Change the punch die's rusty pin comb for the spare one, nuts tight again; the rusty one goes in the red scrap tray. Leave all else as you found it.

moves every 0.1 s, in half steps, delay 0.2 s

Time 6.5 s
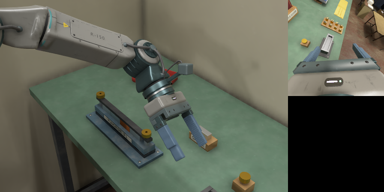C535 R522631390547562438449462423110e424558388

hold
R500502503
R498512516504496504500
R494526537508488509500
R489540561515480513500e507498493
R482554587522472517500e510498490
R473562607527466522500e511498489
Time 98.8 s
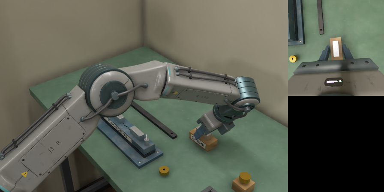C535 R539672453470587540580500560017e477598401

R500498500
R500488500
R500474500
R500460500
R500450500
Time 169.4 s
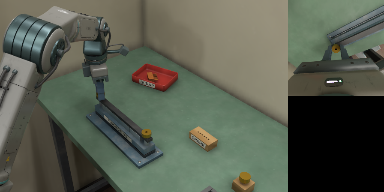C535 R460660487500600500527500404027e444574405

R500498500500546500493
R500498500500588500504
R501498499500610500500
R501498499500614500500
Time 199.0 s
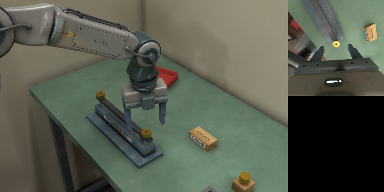C535 R496648438506600506596493526080e424557386

R487444490526500475500
R490450490523500478500
R492458491520500480500
R492470494514500486500
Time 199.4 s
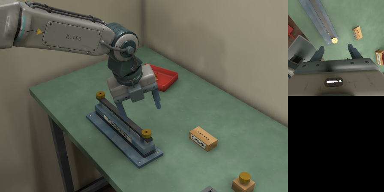C535 R494636435524594524593471522080e417551364

R494478497510500490500
R499488499
hold
hold
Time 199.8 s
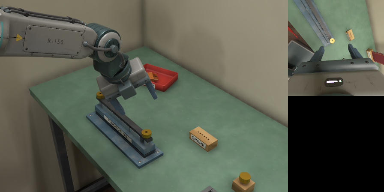C535 R493630434533588533589459519080e416550354

hold
hold
hold
hold
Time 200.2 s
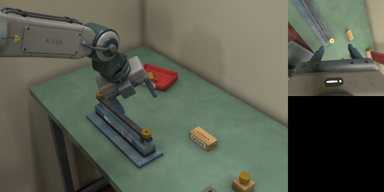C535 R493629434533588533589460519080e416550354

hold
hold
hold
hold
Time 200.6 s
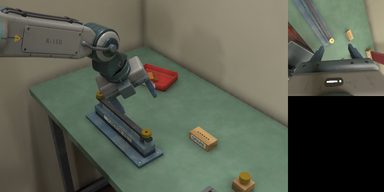C535 R493629434533588533589460519080e416550354

done
